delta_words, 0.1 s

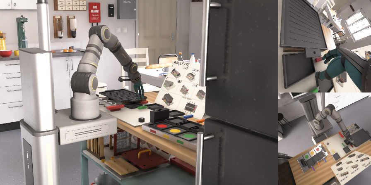R 7 480 2025, 15 99 -7, 35 1 94, 39, tips 13 13 105, 20 66 105, 5 62 106. Base. Camera 1409, 0 22 98, 100 0 0

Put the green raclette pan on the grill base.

R right 10 up 2 near 18 tipnear 1 ccw 17 tipright 4 close 10t500507500i500495500m500497500 B500500500
